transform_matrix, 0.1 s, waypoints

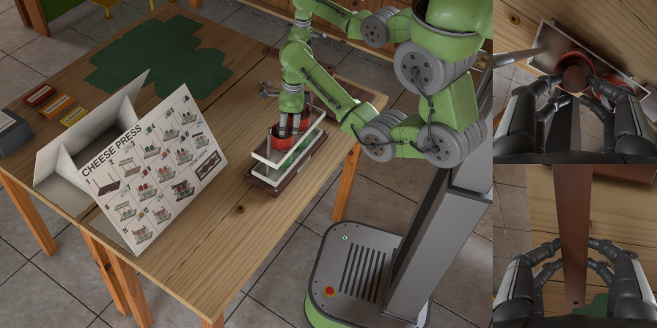R 481 -409 88, 1 -1 -100, 9 100 -1, 34, tips 19 -25 146, 18 25 146, -18 25 146, -18 -25 146. L 387 32 188, 0 1 -100, 25 -97 -1, 33, tips 18 23 147, 18 -26 147, -18 -15 144, -18 14 144. Base. Camera 155 1017 1203, 22 -61 -76, -94 -35 0
right matrix: -0.996 0.093 0.006 0.481 0.093 0.996 -0.011 -0.409 -0.007 -0.010 -1.000 0.088; gripper: 0.034; thumb: 0.019 -0.025 0.146; index: 0.018 0.025 0.146; middle: -0.018 0.025 0.146; ring: -0.018 -0.025 0.146
left matrix: 0.968 0.252 -0.002 0.387 0.252 -0.968 0.008 0.032 0.000 -0.008 -1.000 0.188; gripper: 0.033; thumb: 0.018 0.023 0.147; index: 0.018 -0.026 0.147; middle: -0.018 -0.015 0.144; ring: -0.018 0.014 0.144
base: 0.000 0.000 0.000

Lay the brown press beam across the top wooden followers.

right matrix: -0.994 -0.109 -0.004 0.481 -0.109 0.994 -0.003 -0.328 0.005 -0.003 -1.000 0.131; gripper: 0.019; thumb: 0.019 -0.005 0.139; index: 0.018 -0.005 0.133; middle: -0.018 -0.004 0.134; ring: -0.018 0.006 0.133
left matrix: 0.968 0.253 -0.002 0.389 0.252 -0.968 -0.004 0.033 -0.003 0.003 -1.000 0.215; gripper: 0.045; thumb: 0.018 0.031 0.147; index: 0.018 -0.032 0.147; middle: -0.018 -0.028 0.146; ring: -0.018 0.028 0.146
